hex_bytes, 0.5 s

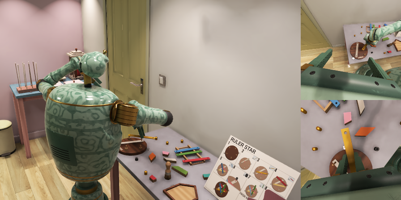R -37 850 1642, 28 96 -7, -22 -1 -98, 21. L -324 535 1747, 63 75 19, 22 6 -97, 110. Base. Camera 970, 1 34 94, 100 -2 0

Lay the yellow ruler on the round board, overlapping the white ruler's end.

3877EB7DD7977F4996FF9800800800800800800000800800800
